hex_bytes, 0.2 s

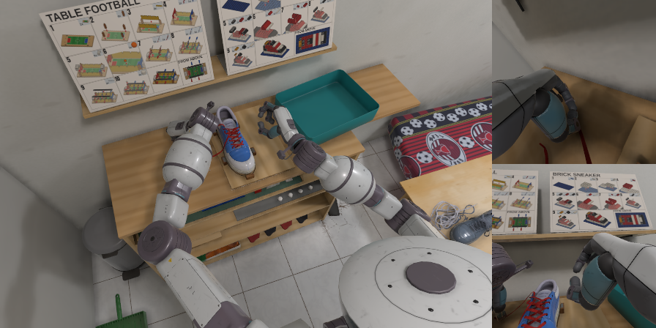R 50 866 757, -68 54 49, 8 -61 79, 1, tips 24 42 133, 27 74 135, 9 54 93. L -263 1038 793, -2 98 17, 98 5 -17, 0, tips 25 -49 134, 29 -65 136, 9 -56 78. Base. Camera 1826, 0 84 54, 100 0 0

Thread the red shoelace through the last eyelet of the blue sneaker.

800800800800800800FC980080080080080080080080080083182684B80F7EB7F9FFF800800800800800800800800800800800800
